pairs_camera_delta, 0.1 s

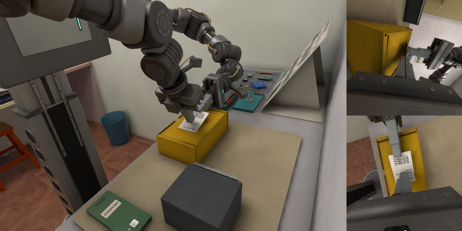R 47 6 599, 34 60 73, 82 20 -54, 0. L 82 -17 653, -57 65 -50, -26 -72 -64, 0. Base. Camera 404, -11 -87 -48

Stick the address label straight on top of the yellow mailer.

R: position x=+2 y=+12 z=+8 rotation rx=+0.1 ry=+0.2 rz=-0.2 | L: position x=-1 y=+1 z=+0 rotation rx=+0.1 ry=+0.0 rz=-0.1 grip=-1 | base forward=+0 left=+0 turn_left=+0.0
